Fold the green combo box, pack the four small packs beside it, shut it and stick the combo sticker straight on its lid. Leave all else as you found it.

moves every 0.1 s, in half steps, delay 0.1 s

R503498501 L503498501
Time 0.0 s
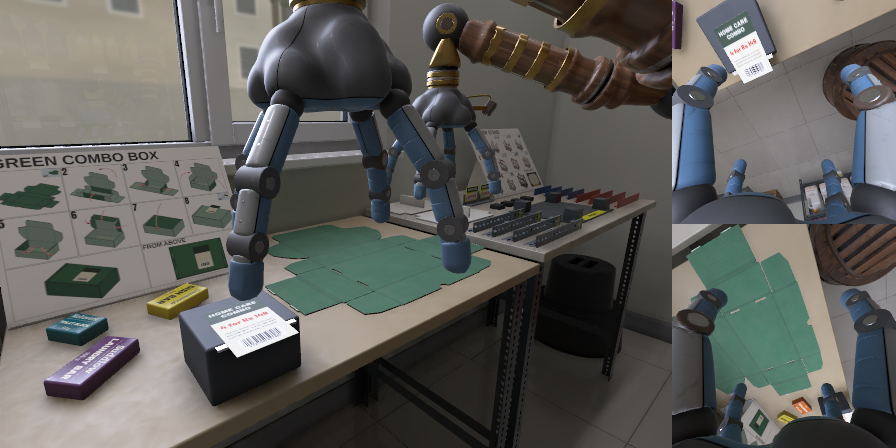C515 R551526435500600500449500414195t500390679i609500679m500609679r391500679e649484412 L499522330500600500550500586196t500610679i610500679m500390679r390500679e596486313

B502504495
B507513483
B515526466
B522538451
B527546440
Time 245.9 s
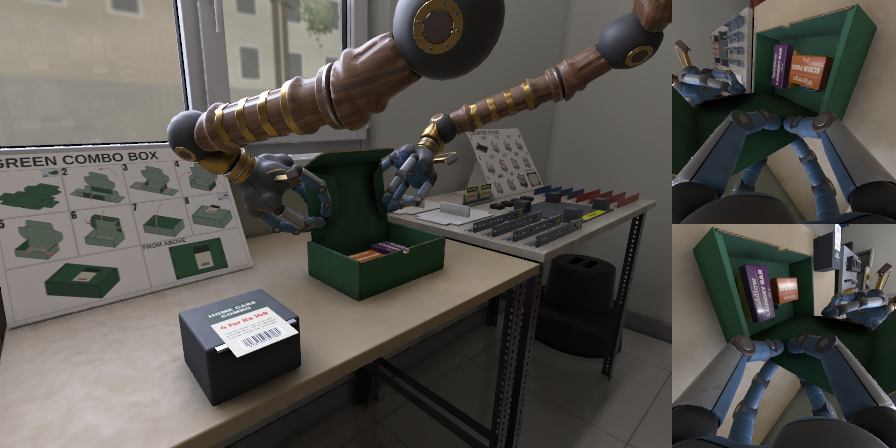C515 R530543466441560446419455538033t500482678i521501678m499535677r468502677e656457459 L490544434567560543517545412034t500517677i521499677m499464676r466498677e530473353

R524498516t500485501i525500499m500512501r487499501e505494507 L478496479t500520501i529501499m500485501r485501501
R528498520i517500499m500503501r498500501e504494505 L473498479i521500500m500495501r495500501
R527498521m500498500r504500500e502496504 L473500479m500500501r502500501
R525500522i495500502m500496500r505500500e500496504 L473500479i501500502m500503501r504500501
R524500520t500499500i489500502m500495500r505500500e496494506 L472494480499500503500i490500502m500504500r505500500
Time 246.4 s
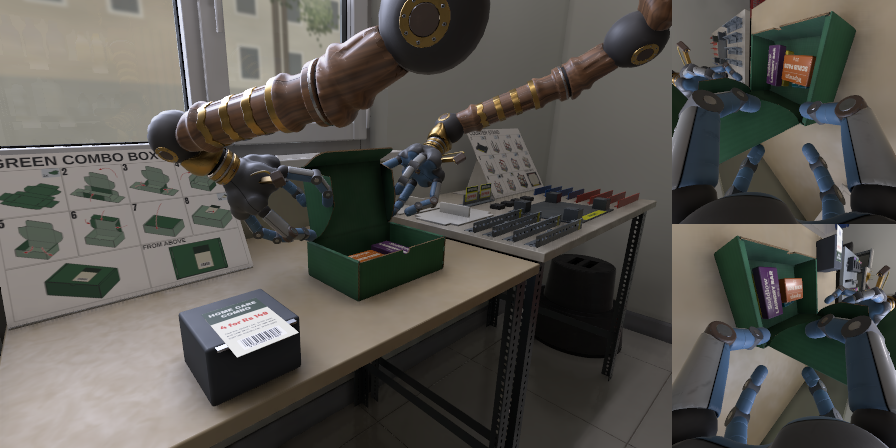C515 R537543471441560446419455538076t500459679i554500676m500554679r450500679e659456460 L483544429568560544517545412084t500544679i558500676m500442679r445500678e525471353

R516502517509492500500i489500502m500495500r505500500e486486513 L478476479497502514500i487500502m500504500r505500500
R507504510518482501500i493500501m500495500r505500500 L483456475497502528500i489500501m500504500r505500500
R503504507522478499500m500496500 L489446474496502532500m500505500r505500500
R501504508524478500500i498500500m500496500 L494440476497500534500m500505500r505500500
R502508510528474499500m500496500 L500436480497498538500m500505500
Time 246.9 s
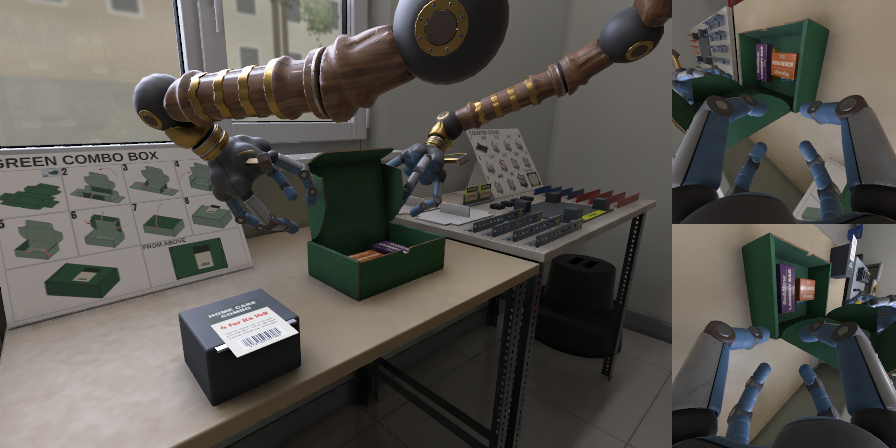C515 R540545475447565446416451524070t500458679i543500679m500547679r457500679e658453463 L477536423557571541508545411078t500545679i546500679m500448679r452500679e530475348

R503508512530472498500m500495500 L505432482496496541500m500505500
R501508513530470500500m500497500 L512428488497494543500m500504500
R501510513533468501500 L522426495498490546500m500503500
R501510513537466499500e475470522 L530426504499488548500
R504510514539464499500e477468523 L535428515498490546500
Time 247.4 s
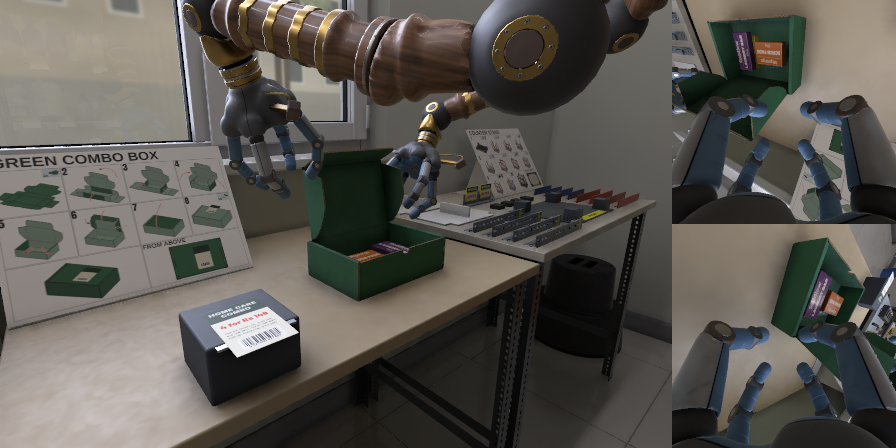C515 R541548479460579453415449487065t500458679i542500679m500542679r458500679e653447468 L477518420521589541495542410071t500545679i545500679m500454679r455500679e546483334

R503514512537466499500e477474518 L542434536497492543500
R497518508533468501500 L549444557494494537500
R491526500526474500500 L554454570494498531500
R483536486517484499500 L557460578494500527500
R479540472509494500500 L563472575495500519500
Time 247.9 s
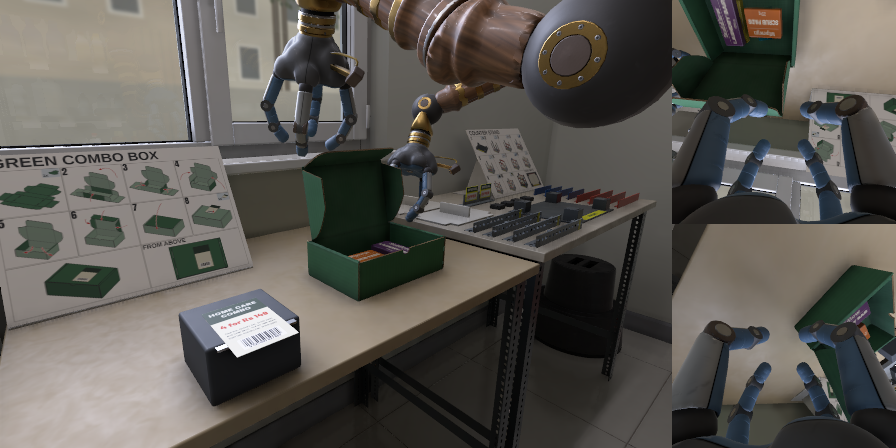C515 R541554483472591470425460447065t500458679i542500679m500542679r458500679e648441472 L488502431484591537486535407070t500545679i545500679m500455679r455500679e554486330

R478536464 L568482571497498514500
R484522472502500499500 L574496566500500509500
L582506563
R501498497 L559508542500500500500
L524502516
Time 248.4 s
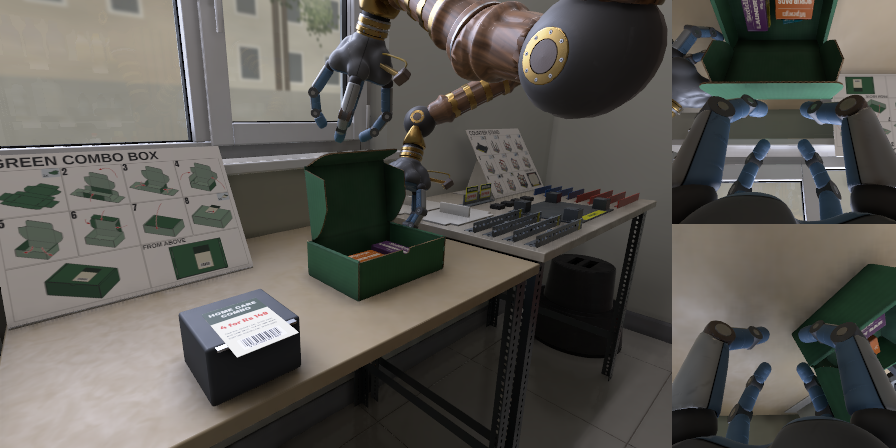C515 R536562477474592472427462443065t500458679i542500679m500542679r458500679e641445468 L507499451473590534483531406070t500545679i545500679m500455679r455500679e558483339

hold
Rm500499500
hold
hold
hold
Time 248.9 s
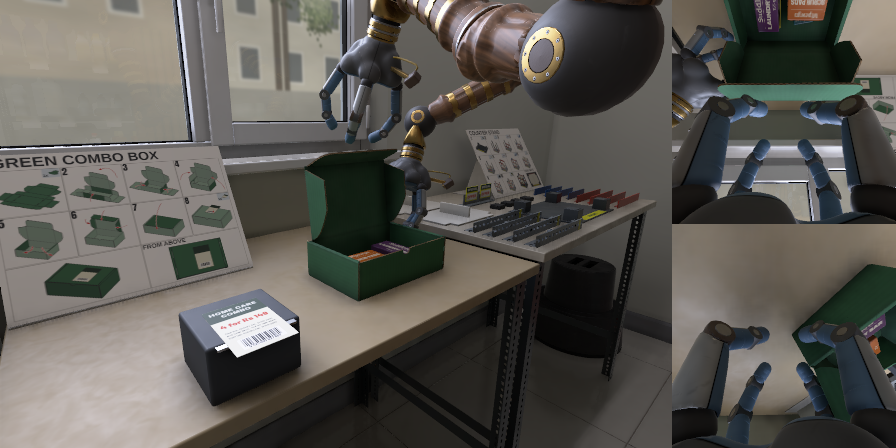C515 R536562477474592473427462443064t500458679i542500679m500542679r458500679e642445468 L510499453473590534483530406070t500545679i545500679m500455679r455500679e559483341

R498496496
hold
hold
R502498495 L504518489
R504498494 L510536483
